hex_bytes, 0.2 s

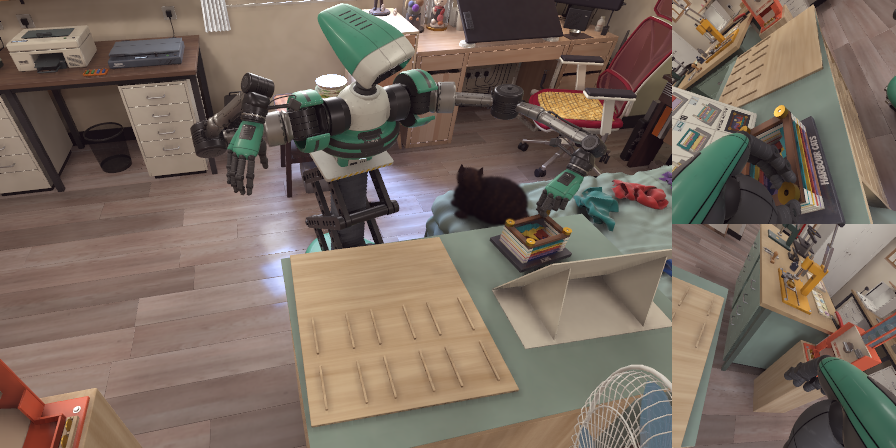R -204 616 882, 0 100 0, -27 0 -96, 96, tips 15 -12 123, 21 106 124, 4 106 125, -13 107 122, -28 104 102. L 652 823 1002, 2 100 0, 81 -1 59, 16, tips 16 -32 124, 24 -62 125, 6 -64 125, -10 -42 56, -22 -42 51. Base. Camera 925, 0 66 75, 100 0 0

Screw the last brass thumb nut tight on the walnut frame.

8008008008008008000008008008008008008008008008008008008008008008007FE80680080D7F0BC1FB0800800800800800800800800800800800800800800800800800800
